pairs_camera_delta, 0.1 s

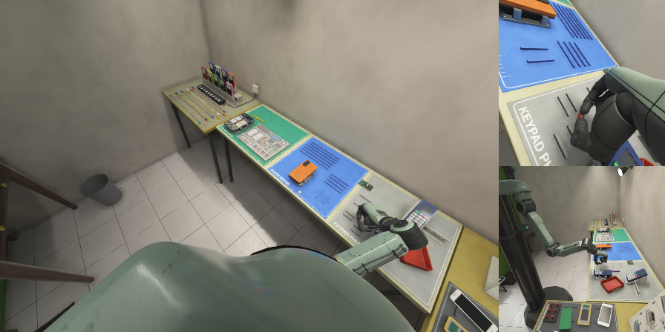R 510 259 773, 0 62 78, 30 -75 59, 2, tips 23 41 128, 25 70 130, 8 54 76, -13 51 67. Base. Head 40 52. Camera 805, 0 -62 -78

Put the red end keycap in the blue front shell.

position x=+7 y=+4 z=-6 rotation rx=+0.0 ry=+5.6 rz=+6.7 grip=-2 thumb thumb_x=+0 thumb_y=+4 thumb_z=-2 index index_x=+1 index_y=-4 index_z=-2 middle middle_x=+0 middle_y=+0 middle_z=+0 ring ring_x=+0 ring_y=+0 ring_z=+0 | base forward=+0 left=+0 turn_left=+0.0
